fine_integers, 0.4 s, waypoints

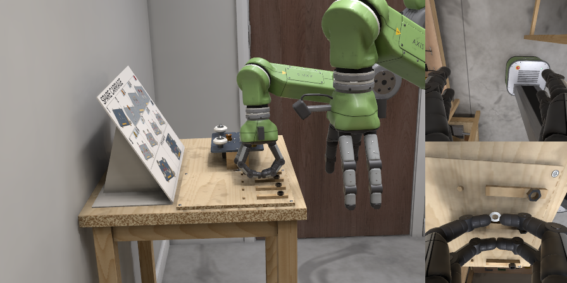R 496 -99 839, -1 17 -99, -100 -6 0, 10, tips 18 -14 131, 18 12 131, -18 7 129, -18 -7 129. L 386 364 1009, 0 0 -100, 0 -100 0, 126, tips 18 74 147, 18 -74 147, -18 -74 147, -18 74 147. Base. Camera 584 1164 1336, 2 -95 -30, -100 -1 -5
49590,-9908,83851,-21991,20663,1886,999,1800,-1356,13069,1842,1243,13052,-1842,664,12865,-1842,-664,12854,38608,36395,100866,-31412,11,30,12610,1842,7399,14658,1842,-7408,14654,-1842,-7408,14653,-1842,7406,14654,0,0,0

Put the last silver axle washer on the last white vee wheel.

49865,-16233,88768,-21587,21112,1924,0,1800,-1054,12871,1842,789,12846,-1842,565,12864,-1842,-487,12780,38528,36395,100903,-31406,10,2,12610,1842,7399,14658,1842,-7408,14654,-1842,-7408,14653,-1842,7406,14654,5,-4,2
